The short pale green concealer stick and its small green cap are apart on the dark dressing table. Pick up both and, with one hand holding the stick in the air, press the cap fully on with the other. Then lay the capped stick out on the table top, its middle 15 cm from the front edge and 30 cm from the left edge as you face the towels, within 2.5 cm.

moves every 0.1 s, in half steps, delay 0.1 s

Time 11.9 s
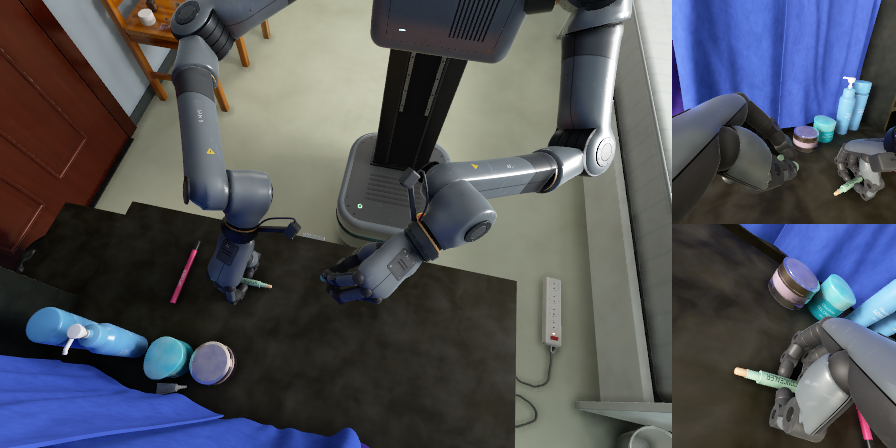C564 R452678303500600500447500415002t517532607i525556609m506544575r487540567e435617408 L499643296429570511541528587000t517460623i524446624m506441625r486457556e616643358

R500502500t501504498i500497498m500500497r500500497
Rt501506497i499494496
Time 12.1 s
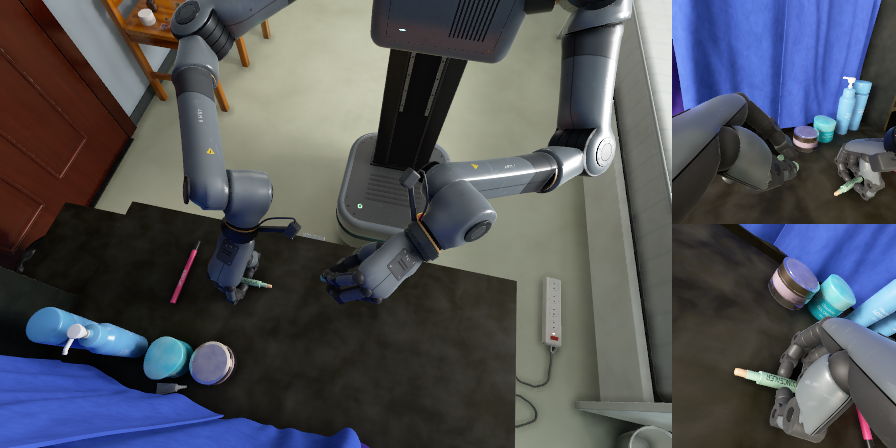C564 R452678303500600500447500415002t517532607i525557608m506544575r487540567e435617408 L499643296429570511541528587000t517460623i524446624m506441625r486457556e616643358

R502494499m500500497r500500497
R504482500500500496500t501507498i499493497m500500497r500500497
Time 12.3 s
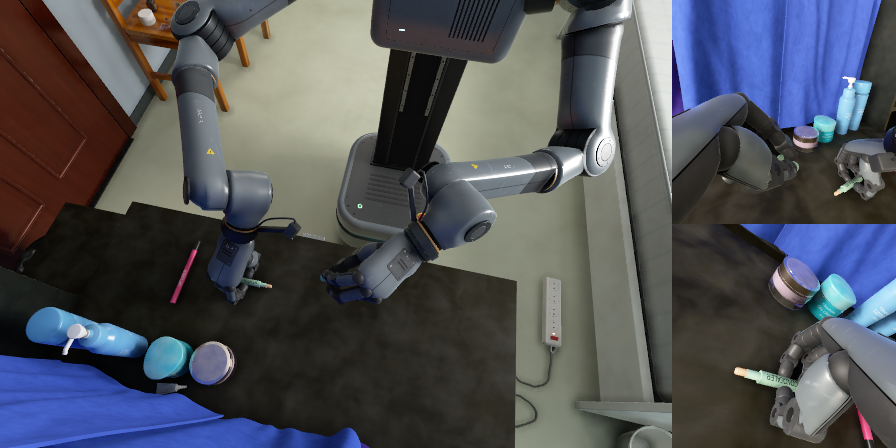C564 R452678303500600500447500415000t517533606i525556608m506544572r487540564e435617408 L499643296429570511541528587000t517460623i524446624m506441625r486457556e616643358

R512472497498500490500m500500497r500500497
R522468496496502482500m500500497r500500497
